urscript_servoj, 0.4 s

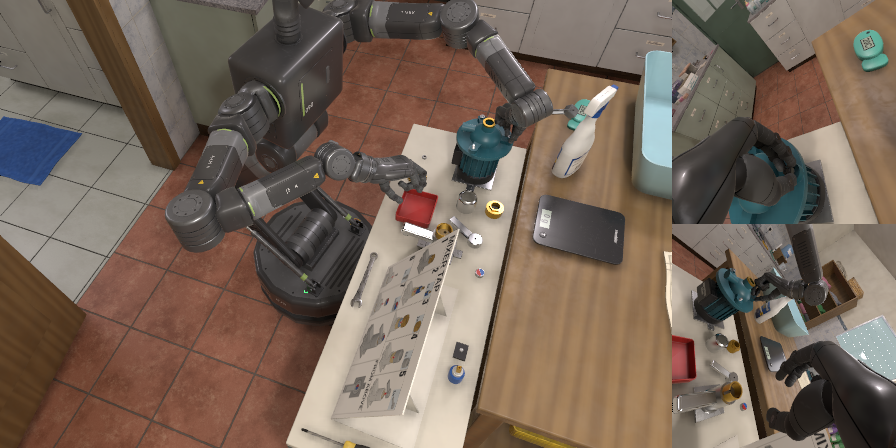R joints 110 70 -98 133 70 -39 11, 435 -156 1064, 46 8 -88, 45 84 31, 35, tips 15 22 124, 23 72 126, 6 72 125, -10 40 66, -21 39 59. L joints 105 14 -115 53 96 -112 152, 562 229 975, 0 0 -100, 48 -87 0, 6, tips 14 -36 124, 23 -56 125, 6 -58 125, -10 -42 58, -22 -41 53. Torso joints 282. Base. Camera 708 -831 1976, -33 46 -82, 85 53 -4
servoj([1.9211, 1.2189, -1.7173, 2.3132, 1.2243, -0.6746, 0.1893]) # right
rq_move(161) # right
set_thumb([0.015, 0.022, 0.124]) # right
set_index([0.023, 0.072, 0.126]) # right
set_middle([0.006, 0.072, 0.125]) # right
set_ring([-0.010, 0.040, 0.066]) # right
set_little([-0.021, 0.039, 0.059]) # right
servoj([1.8256, 0.2461, -2.0149, 0.9330, 1.6730, -1.9634, 2.6498]) # left
rq_move(238) # left
set_thumb([0.014, -0.036, 0.124]) # left
set_index([0.023, -0.056, 0.125]) # left
set_middle([0.006, -0.058, 0.125]) # left
set_ring([-0.010, -0.042, 0.058]) # left
set_little([-0.022, -0.041, 0.053]) # left
set_torso([0.282])
set_base([0.000, 0.000, 0.0000])

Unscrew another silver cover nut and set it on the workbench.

servoj([1.9137, 1.2187, -1.7208, 2.3138, 1.2134, -0.6702, 0.1940]) # right
rq_move(160) # right
set_thumb([0.015, 0.021, 0.125]) # right
set_ring([-0.011, 0.040, 0.066]) # right
set_little([-0.021, 0.038, 0.060]) # right
servoj([1.8773, 0.3241, -2.0341, 1.1610, 1.5683, -1.8501, 2.4822]) # left
rq_move(231) # left
set_thumb([0.014, -0.035, 0.124]) # left
set_index([0.024, -0.057, 0.125]) # left
set_middle([0.006, -0.059, 0.125]) # left
set_ring([-0.010, -0.042, 0.059]) # left
set_little([-0.021, -0.041, 0.053]) # left
set_torso([0.285])
